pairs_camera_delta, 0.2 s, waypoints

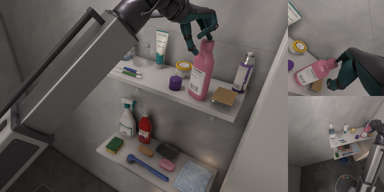R 174 -156 607, 44 75 49, 66 -65 39, 37, tips 15 9 122, 15 87 122, 6 36 86, -9 31 79, -18 32 70. Camera 1753, 4 -83 -55

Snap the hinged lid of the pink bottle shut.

position x=-5 y=-10 z=-4 rotation rx=+4.6 ry=+3.5 rz=+3.2 grip=+2 thumb thumb_x=+0 thumb_y=-3 thumb_z=+0 index index_x=+1 index_y=+0 index_z=+0 middle middle_x=+0 middle_y=+0 middle_z=+0 ring ring_x=+0 ring_y=+0 ring_z=-1 little little_x=+1 little_y=+0 little_z=+1
